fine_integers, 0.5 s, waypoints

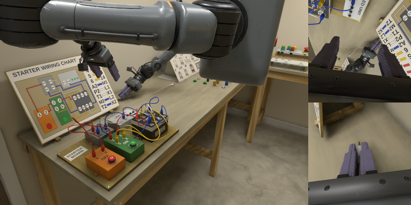R 605 -216 848, 37 77 -52, 90 -44 0, 10. L 457 75 1079, 0 -50 -87, 100 1 0, 75. Base. Camera -70 725 1353, 40 -81 -43, -89 -45 0
60519,-21563,84785,-20049,-12486,-11242,1047,45715,7503,107945,19203,19314,-5148,7504,0,0,0

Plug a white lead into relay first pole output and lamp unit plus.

58935,-14945,102383,-21704,-8624,-6299,45,45737,7476,107962,19201,19311,-5146,7504,-25,2,-1
